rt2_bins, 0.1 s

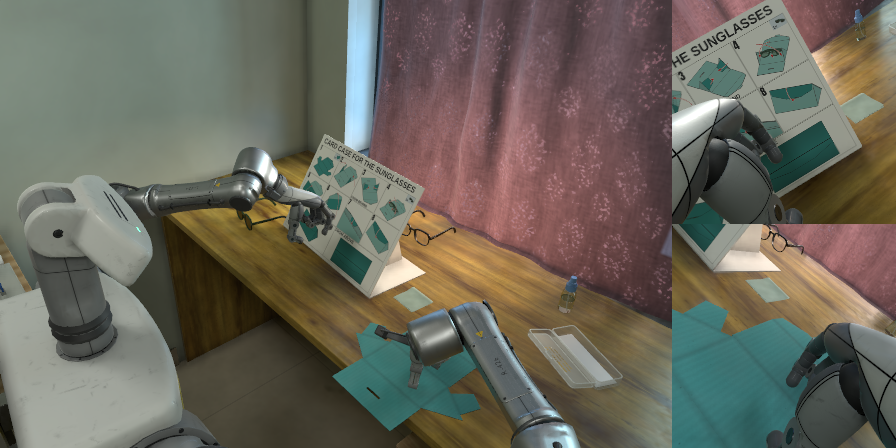R 608 -46 775, -4 13 -99, 90 44 2, 30, tips 14 19 122, 17 83 123, 7 47 80, -11 43 72. L 612 344 889, 6 -19 -98, -99 10 -8, 32, tips 14 -17 124, 17 -83 125, 7 -47 80, -11 -43 71. Base. Camera 12 -552 1565, 51 69 -51, 81 -59 2

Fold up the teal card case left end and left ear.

0 128 128 128 128 128 128 181 128 128 128 128 128 128 128 128 128 128 128 128 135 109 121 129 126 121 176 128 128 128 128 128 128 128 128 128 128 128 128 128 128 128
